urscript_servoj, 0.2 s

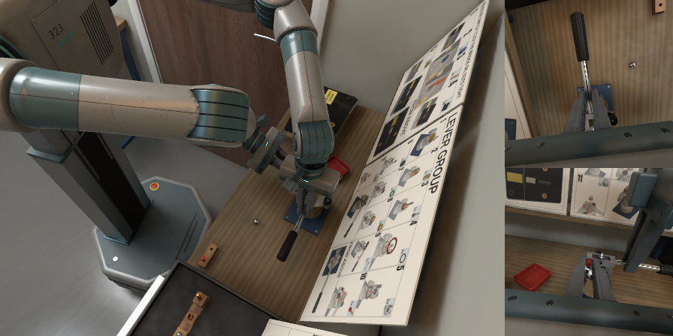R joints 89 -10 -142 98 -151 95 -31, 672 12 131, 92 -19 -35, -20 -98 0, 14. L joints 89 1 -112 69 94 -62 -34, 681 -83 127, 9 -9 -99, -97 20 -10, 13. Torso joints 846. Base. Camera 661 -497 903, -16 54 -83, 96 29 0
servoj([1.5532, -0.1786, -2.4726, 1.7157, -2.6422, 1.6557, -0.5413]) # right
rq_move(226) # right
servoj([1.5594, 0.0201, -1.9589, 1.2096, 1.6470, -1.0870, -0.5868]) # left
rq_move(230) # left
set_torso([0.846])
set_base([0.000, 0.000, 0.0000])

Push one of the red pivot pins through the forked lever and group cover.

servoj([1.5726, -0.1807, -2.4141, 1.8631, -2.5782, 1.7352, -0.5108]) # right
servoj([1.5604, 0.0230, -1.9573, 1.2139, 1.6474, -1.0848, -0.5854]) # left
rq_move(255) # left
set_base([0.000, 0.000, -0.0003])
